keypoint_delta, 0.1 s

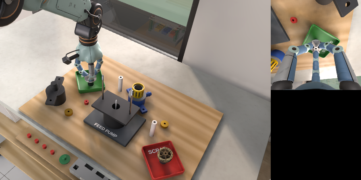R -111 623 683, 0 100 1, -27 -1 96, 18, tips 0 -17 147, 15 9 147, -15 9 147. Camera 689, 6 71 70, 100 -9 0

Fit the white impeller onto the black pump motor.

R500500500497499511503500489t500506497i493496497m508495495
